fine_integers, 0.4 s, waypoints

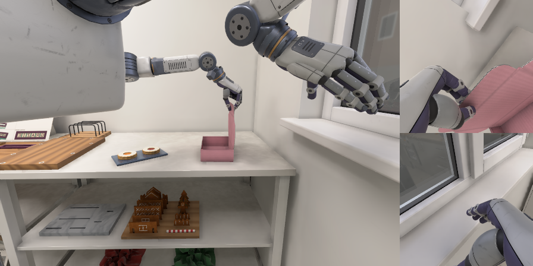R 392 -395 285, 59 -31 -75, -47 -88 0, 96, tips 15 -12 123, 21 106 124, 4 106 125, -13 107 122, -28 104 102. L 695 -5 209, 27 17 -95, -52 85 1, 0, tips 15 -41 124, 23 -53 125, 7 -52 125, -10 -43 56, -22 -42 51. Base. Camera -64 -407 305, 77 59 -24, 60 -80 -1
39168,-39472,28470,27077,-6706,10236,9600,1493,-1202,12307,2112,10565,12424,394,10633,12532,-1255,10668,12163,-2813,10437,10222,69513,-532,20936,-7607,27197,1353,0,1528,-4066,12396,2308,-5342,12504,675,-5243,12515,-1014,-4340,5564,-2202,-4179,5117,0,0,0

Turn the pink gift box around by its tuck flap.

39179,-39504,28436,27081,-6708,10227,9600,1492,-1201,12307,2113,10562,12425,394,10631,12533,-1256,10666,12164,-2812,10435,10223,71673,1466,20939,-13690,24930,2295,0,1632,-5393,11887,2167,-4718,12216,573,-4530,12111,-1027,-4370,5539,-2135,-4080,5198,14,-10,1
